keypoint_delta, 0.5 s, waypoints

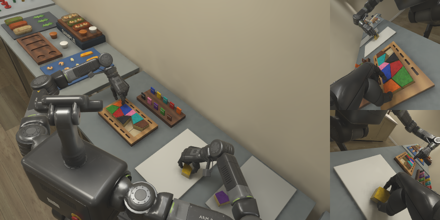R 154 941 546, 0 100 0, -90 0 44, 23, tips 15 20 125, 15 72 126, 6 43 75, -10 40 66, -21 39 59. L -185 918 923, 1 100 -1, -73 1 69, 23, tips 15 -20 124, 15 -72 125, 7 -45 63, -10 -42 56, -22 -42 51. Base. Camera 986, 4 73 69, 100 -6 0

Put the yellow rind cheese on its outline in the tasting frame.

R498479502485499506515499492t501511498i501489498m500500495r500500495l501501496 L463454484486500486514500517t500503500i500495500m500501510r500501506l501503508 B500500500
